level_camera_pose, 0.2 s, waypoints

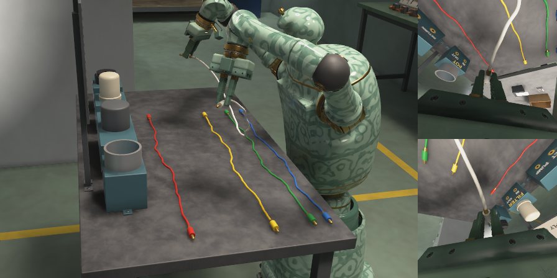R -60 492 1812, -42 90 10, -48 -13 -87, 14. L 55 490 1330, -22 91 -36, 87 1 -50, 14. Base. Camera 754, 1 41 91, 100 -3 0
R485623703458590510452487413014 L514622583478591464587501450014 B500500500

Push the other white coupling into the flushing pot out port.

R486622700459591509454487412001 L515622584477591465585501448000
